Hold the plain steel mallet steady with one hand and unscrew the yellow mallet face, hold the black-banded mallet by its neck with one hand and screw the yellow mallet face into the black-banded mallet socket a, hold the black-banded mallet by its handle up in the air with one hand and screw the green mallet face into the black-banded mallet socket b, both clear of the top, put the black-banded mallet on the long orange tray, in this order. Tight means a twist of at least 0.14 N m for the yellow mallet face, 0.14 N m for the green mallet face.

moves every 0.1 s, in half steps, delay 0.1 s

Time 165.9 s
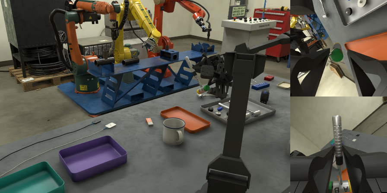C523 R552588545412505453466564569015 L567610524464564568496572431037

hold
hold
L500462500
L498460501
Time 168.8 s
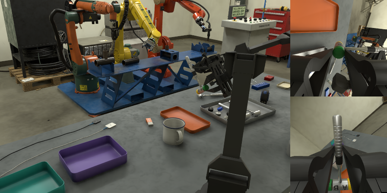C523 R552588545412504453467565568015 L566608523460565565458424550023

L503470510449598604500
L503470510450598606500
L502470508448598607500
L501470506448598607500
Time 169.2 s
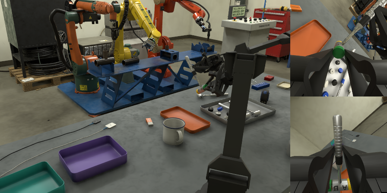C523 R552588546412504453467565568015 L566608524459563566538446575023

L501470506448598607500
L501470506448598607500
L500468504448598605500
L499468503449596604500
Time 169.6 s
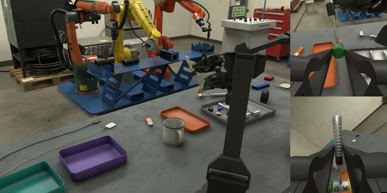C523 R552588546412504453467565569015 L566608524460561568589509544024

L499466503453592598513
L500466500468566570500
hold
L497462499499512512500
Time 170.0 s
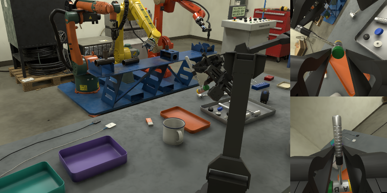C523 R552588546412505453467564569015 L566609525462561570570568478034

L498462501507498496500
L496462500525470465500
L496460502545440433500
L496460502561416407500
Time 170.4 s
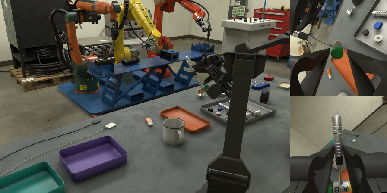C523 R552588546412505453466564569015 L566609524462562569569569477037

L497460504565408398500
L500460504566406395500
L501460506566406395500
L504462507568406394500
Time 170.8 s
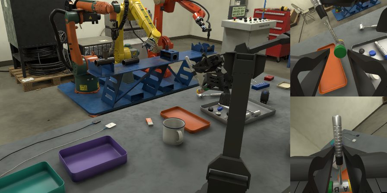C523 R552588546412505453466564569015 L565609524460561568591520535037

L505466506568404394500
L505470506566406395500
L507472505565406393500
L508476507565406393500
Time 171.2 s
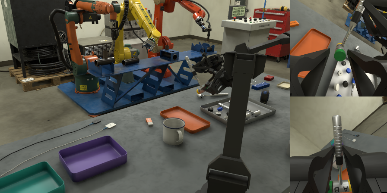C523 R552588546412505453466564569015 L565607524459561567551454573037

L508476507565406393500
L506476508565406393500
L505476506564406392500
L504476507564406392500
